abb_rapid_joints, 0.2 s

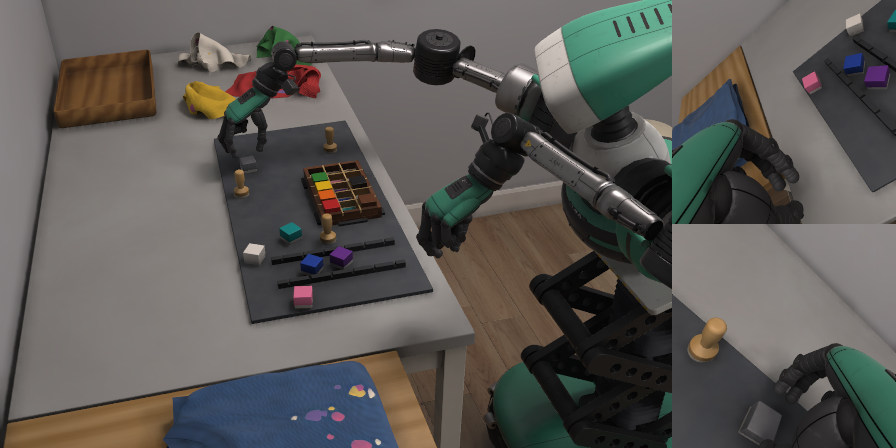R joints 129 56 -110 52 109 -56 -13, 717 -481 864, 1 0 -100, 99 10 1, 42, tips 15 19 125, 24 76 126, 6 75 126, -10 40 66, -21 39 59. L joints 152 50 -100 130 89 -83 80, 463 94 942, -2 0 -100, -100 1 2, 15, tips 15 -32 125, 24 -62 126, 6 -62 125, -10 -40 66, -21 -39 59. Torso joints 91. Base. Camera 860 1093 1721, -17 -81 -56, -97 24 -4
T_ROB_R: MoveAbsJ [129.2,55.8,-109.9,52.0,108.8,-56.4,-13.5], vmax, fine, tool0;
T_ROB_R: g_MoveTo 41.7;
T_ROB_R: Set_thumb [14.6,18.6,124.8];
T_ROB_R: Set_index [23.8,75.6,125.7];
T_ROB_R: Set_middle [6.4,75.1,125.5];
T_ROB_R: Set_ring [-9.6,40.2,65.5];
T_ROB_R: Set_little [-21.5,39.2,59.2];
T_ROB_L: MoveAbsJ [151.7,49.7,-99.6,129.9,89.1,-83.5,79.7], vmax, fine, tool0;
T_ROB_L: g_MoveTo 15.1;
T_ROB_L: Set_thumb [14.7,-31.9,124.6];
T_ROB_L: Set_index [23.7,-61.6,125.6];
T_ROB_L: Set_middle [6.4,-62.3,124.9];
T_ROB_L: Set_ring [-9.7,-40.3,65.7];
T_ROB_L: Set_little [-21.3,-38.8,59.4];
Set_torso [91.1];
Set_base [0.0,0.0,0.0];

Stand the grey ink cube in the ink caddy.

T_ROB_R: MoveAbsJ [128.7,55.9,-109.9,52.3,108.7,-55.7,-13.4], vmax, fine, tool0;
T_ROB_R: g_MoveTo 41.4;
T_ROB_R: Set_thumb [14.7,18.5,124.8];
T_ROB_R: Set_index [23.8,75.6,125.6];
T_ROB_R: Set_middle [6.3,75.2,125.5];
T_ROB_R: Set_ring [-9.6,40.2,65.4];
T_ROB_R: Set_little [-21.3,39.3,59.2];
T_ROB_L: g_MoveTo 15.5;
T_ROB_L: Set_thumb [14.7,-32.2,124.3];
T_ROB_L: Set_index [23.7,-61.8,125.5];
T_ROB_L: Set_middle [6.3,-62.5,124.9];
T_ROB_L: Set_ring [-10.3,-40.1,65.5];
T_ROB_L: Set_little [-21.1,-38.8,59.5];
Set_base [0.1,0.0,0.0];
